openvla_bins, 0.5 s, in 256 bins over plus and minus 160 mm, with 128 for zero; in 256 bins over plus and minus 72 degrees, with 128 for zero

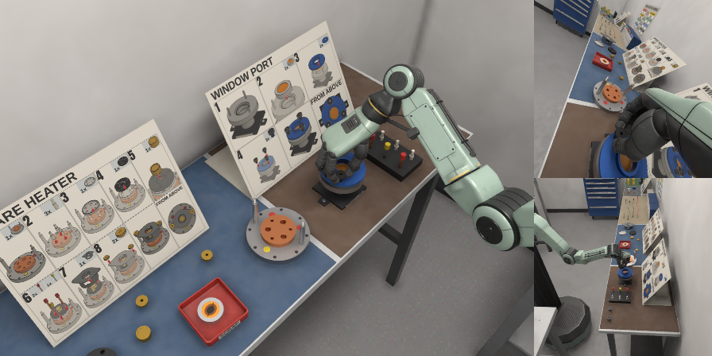R 175 -11 1201, 0 65 76, -96 22 -18, 17, tips 20 37 149, 30 73 150, 8 72 149, -13 51 67. Camera 1899, 0 -65 -76

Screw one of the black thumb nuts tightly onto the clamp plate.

128 128 128 128 148 152 3 127 128 128 128 128 128 128 128 128 128 128 128
